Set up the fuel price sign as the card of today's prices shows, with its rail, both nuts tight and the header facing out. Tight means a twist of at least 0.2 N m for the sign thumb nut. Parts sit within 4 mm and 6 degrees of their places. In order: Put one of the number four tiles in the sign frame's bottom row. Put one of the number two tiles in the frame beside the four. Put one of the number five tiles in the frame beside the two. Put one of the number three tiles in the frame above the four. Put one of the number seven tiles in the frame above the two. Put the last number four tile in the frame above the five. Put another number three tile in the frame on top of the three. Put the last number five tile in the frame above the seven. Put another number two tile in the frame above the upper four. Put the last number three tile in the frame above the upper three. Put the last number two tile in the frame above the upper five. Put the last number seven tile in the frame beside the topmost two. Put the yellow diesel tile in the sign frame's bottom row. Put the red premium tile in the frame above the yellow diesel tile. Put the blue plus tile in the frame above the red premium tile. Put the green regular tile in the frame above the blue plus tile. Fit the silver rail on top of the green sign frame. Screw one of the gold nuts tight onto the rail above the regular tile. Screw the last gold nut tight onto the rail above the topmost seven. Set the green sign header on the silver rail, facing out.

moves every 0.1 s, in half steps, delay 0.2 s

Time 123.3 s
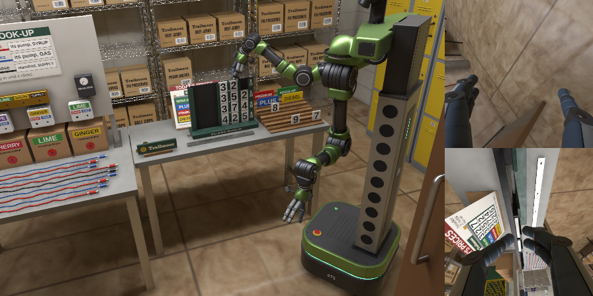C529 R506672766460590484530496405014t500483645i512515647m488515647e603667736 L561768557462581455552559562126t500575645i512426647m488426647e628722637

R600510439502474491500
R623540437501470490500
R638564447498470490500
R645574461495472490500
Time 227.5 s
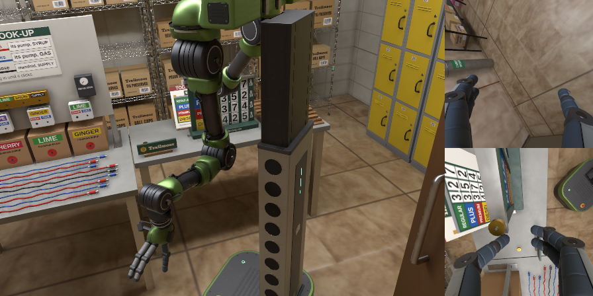C529 R439669739501600500529500404035t500475645i512528647m488528647e494645659 L433711443470581450542559569126t500575645i512426647m488426647e487666532

Rt500494501
hold
R506500500t500499500
Rt500502500
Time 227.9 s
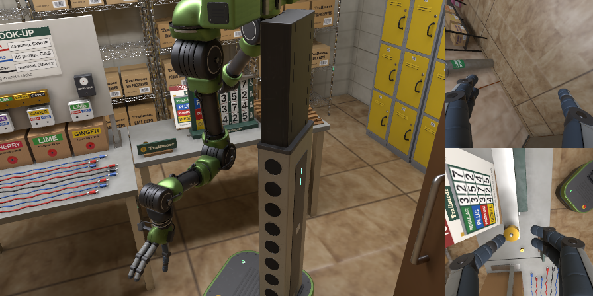C529 R442669744500600500529500404042t500468646i512528647m488528647e495644662 L433711443469581450542559569126t500575645i512426647m488426647e487666532

Rt500503499
R499496502
R498492509t500503499
R497494513t500503500
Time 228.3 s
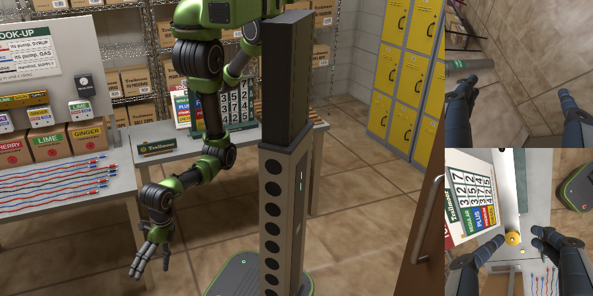C529 R443669745500600500529500404042t500468646i512528647m488528647e495644662 L433711443469581450542559569126t500575645i512426647m488426647e487666532

R495502515
R495508512t500504500i500495500m500495500
R496510507t500505500
Rt500505500i500495500m500495500
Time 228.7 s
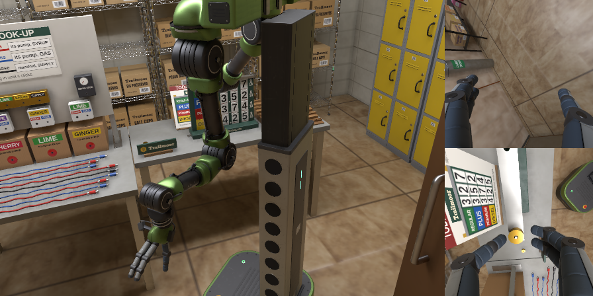C529 R442669746500600500529500404039t500471645i512528647m488528647e495642664 L433711443469581450542559569126t500575645i512426647m488426647e487666532

Rt500505500i500495500m500495500
Rt500505500i500495500m500495500
Rt500505500i500495500m500495500
Rt500505500i500495500m500495500
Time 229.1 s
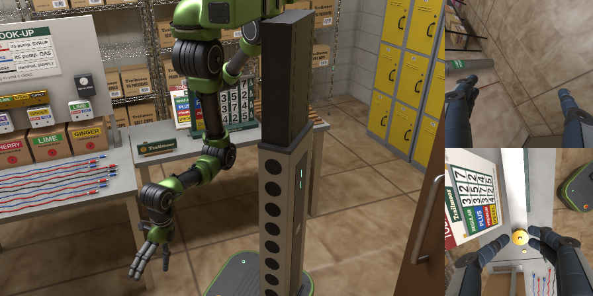C529 R441670748500600500529500404028t500477645i512522646m488522647e494642664 L433711443469581450542559569126t500575645i512426647m488426647e487666532

Rt500505500i500501500m500495500
Rt500499500i500501500m500495500
Rt500499500m500498500
Rt500510496i500489497m500493497
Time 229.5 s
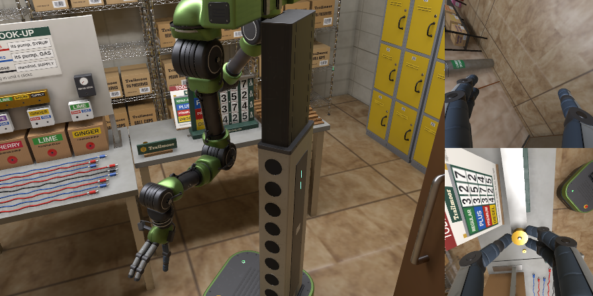C529 R441670748500600500529500404019t500481646i512519647m488517647e494642664 L433711443469581450542559569126t500575645i512426647m488426647e487666532

Rt500519492i500484494m500487494
Rt500515495i500488496m500489496
Rt500516493i500487495m500488495
R503498497500504500500t500520491i500483494m500485494
R503498497500522500500m500484493
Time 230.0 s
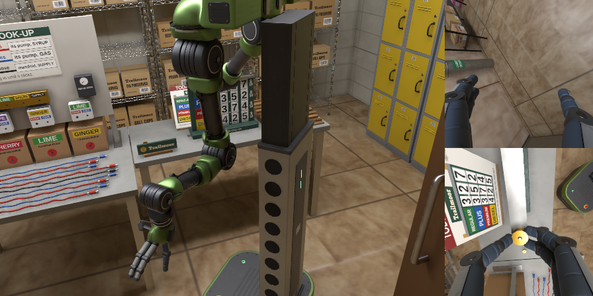C529 R441670748500600500529500404016t500483645i512518646m488515646e494642664 L433711443469581450542559569126t500575645i512426647m488426647e487666532

R503498497500542500500t500521490i500482493
R503498500500558500500t500523488i500480492m500482492
R503498500500564500500t500526487i500478491m500480491
R504496498503566500500t500527485i500477490m500479490
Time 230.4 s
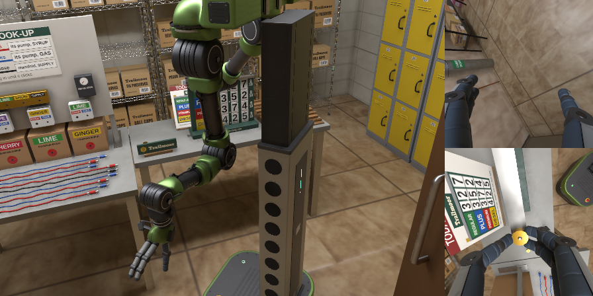C529 R441670748500600500516500401015t500484644i512518646m488514646e494641664 L433711443469581450542559569126t500575645i512426647m488426647e487666532

R504496498503568500500t500527486m500478490
R503496497501568498500
R503496497500568500500
R503496497500568500500
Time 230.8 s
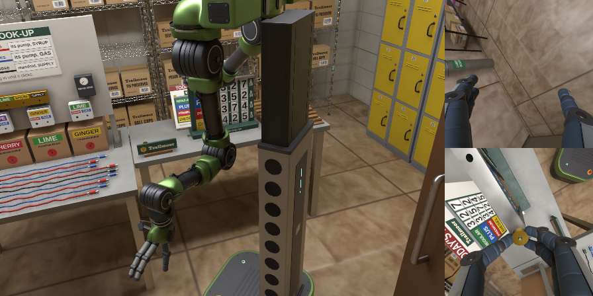C529 R441670748500600500480500402015t500484644i512518646m488514646e490639665 L433711443469581450542559569126t500575645i512426647m488426647e487666532

R504496498500566500500
R504496498501554498500
R504496495501540498500
R505496494501530498500i500476489m500483492
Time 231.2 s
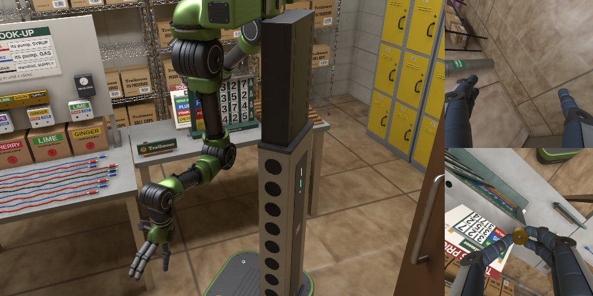C529 R441670748500600500446500416014t500484644i512518646m488513646e486634668 L433711443469581450542559569126t500575645i512426647m488426647e487666532

R505496494500524500500
R505496494500524500500
R505496494500524500500
R505496494500524500500
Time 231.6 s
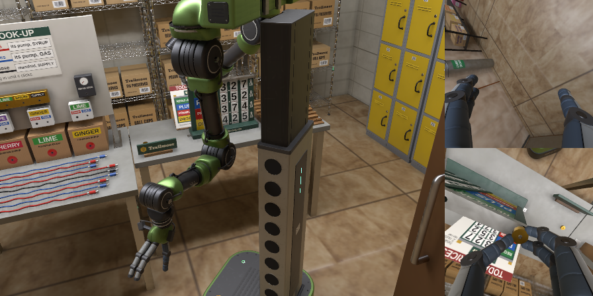C529 R441670748500600500432500426012t500485644i512518646m488510645e484631669 L433711443469581450542559569126t500575645i512426647m488426647e487666532

R501496496500494500500i500475489m500485493
hold
hold
hold
